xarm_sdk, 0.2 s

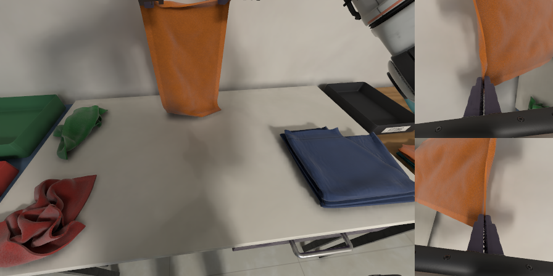R 745 -111 1214, 79 30 -53, 52 11 85, 3. L 702 87 1216, 83 18 -53, -51 -11 -85, 4. Base. Head -6 47. Camera 149 -8 1283, 68 -7 -73, -10 -100 0
right.set_servo_cartesian([745.1, -111.2, 1214.0, 122.1, -4.2, 108.4])
right.set_gripper_position(20)
left.set_servo_cartesian([701.8, 87.3, 1216.1, -121.8, -0.1, -77.8])
left.set_gripper_position(27)
base.move(0.0, 0.0, 0.0)
head.move(-5.7, 46.9)

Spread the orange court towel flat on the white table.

right.set_servo_cartesian([744.9, -111.3, 1214.0, 122.0, -4.2, 108.3])
right.set_gripper_position(38)
left.set_servo_cartesian([701.7, 87.3, 1216.2, -121.6, -0.2, -77.8])
left.set_gripper_position(16)
base.move(-1.8, 0.0, -0.2)
